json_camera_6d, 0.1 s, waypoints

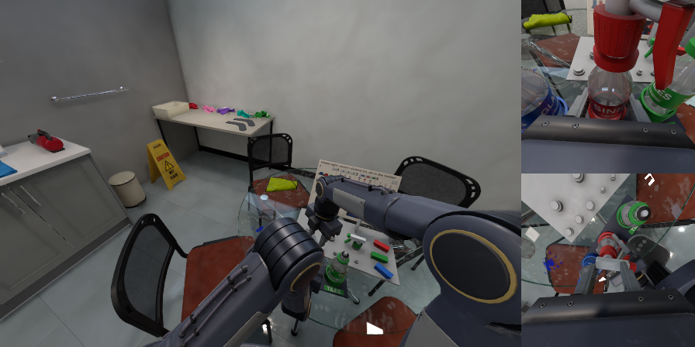R 194 222 600, 0 82 58, 43 52 -74, 40. L 194 354 695, 42 -6 90, 88 28 -39, 57. Base. Camera 758, 0 -82 -57
{"right": {"position": [0.194, 0.222, 0.600], "rotation": [0.905, -0.244, 0.350, 0.426, 0.523, -0.738], "gripper": 0.040}, "left": {"position": [0.194, 0.354, 0.695], "rotation": [0.227, -0.959, -0.171, 0.878, 0.278, -0.390], "gripper": 0.057}, "base": [0.000, 0.000, 0.000]}

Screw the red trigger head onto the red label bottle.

{"right": {"position": [0.193, 0.222, 0.600], "rotation": [0.592, -0.466, 0.658, 0.806, 0.339, -0.485], "gripper": 0.040}, "left": {"position": [0.194, 0.353, 0.695], "rotation": [0.232, -0.958, -0.169, 0.873, 0.281, -0.398], "gripper": 0.051}, "base": [0.000, 0.000, 0.000]}
